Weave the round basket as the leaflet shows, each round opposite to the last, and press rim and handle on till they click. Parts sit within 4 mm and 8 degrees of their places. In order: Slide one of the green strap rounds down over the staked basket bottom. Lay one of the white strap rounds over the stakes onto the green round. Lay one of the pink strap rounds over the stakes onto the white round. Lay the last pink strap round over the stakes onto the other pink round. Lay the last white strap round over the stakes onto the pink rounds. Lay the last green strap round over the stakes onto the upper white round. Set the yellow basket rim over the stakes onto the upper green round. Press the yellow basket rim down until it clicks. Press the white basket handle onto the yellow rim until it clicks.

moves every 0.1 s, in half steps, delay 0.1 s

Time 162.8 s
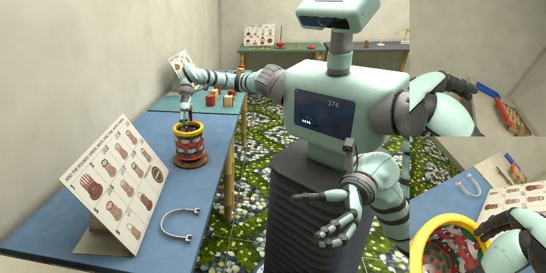C527 R478612507500600500478500403075t515494605i518579606m503583607e540589567 L543583339401515492492503600080t513510603i518411604m503411605e628638371

hold
Ri500507498
hold
hold
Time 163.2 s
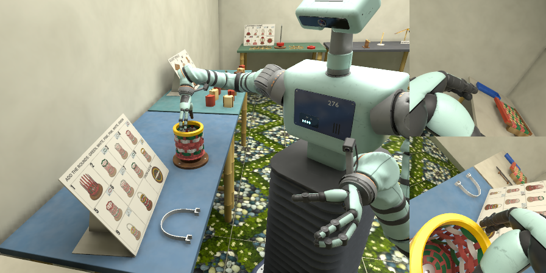C527 R478612507500600500477500403081t516483601i519596601m503597604e540589567 L543583339401515492492503600080t513510603i518411604m503411605e628638371

hold
R503502499m500501500
R503508499
R503510499
